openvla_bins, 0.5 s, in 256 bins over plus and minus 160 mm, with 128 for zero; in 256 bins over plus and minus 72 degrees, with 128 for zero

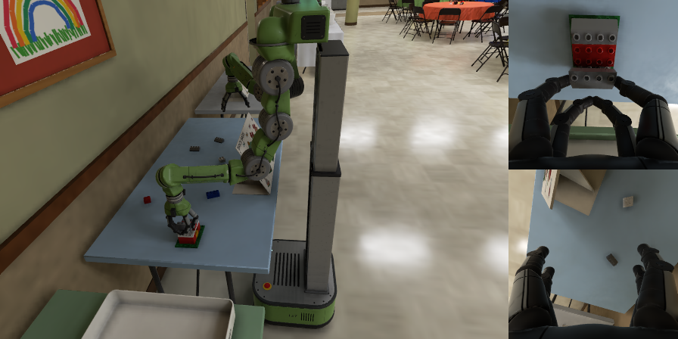R -109 -366 1754, 6 84 54, -95 22 -24, 126, tips 18 -74 147, 18 74 147, -18 74 147, -18 -74 147. L -282 234 1190, 6 84 54, 99 1 -12, 57, tips 18 35 146, 18 -38 146, -18 -5 147, -18 5 147. Base. Camera 1680, -6 -84 -54

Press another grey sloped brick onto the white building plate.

128 128 128 128 128 128 255 128 128 128 128 128 128 128 128 128 128 128 128 129 138 133 128 128 128 85 128 128 128 128 128 128 128 128 128 128 128 128 128 128 128
